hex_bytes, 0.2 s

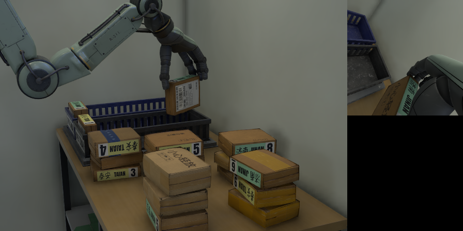R 21 280 1358, 15 98 -11, 60 -1 80, 115, tips 20 -18 144, 27 132 145, 5 131 147, -16 126 145. Base. Camera 521, 0 27 96, 100 1 0

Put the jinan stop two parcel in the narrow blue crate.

ACB81A7867A97EF636000800800800800800800800800800800800800800800800
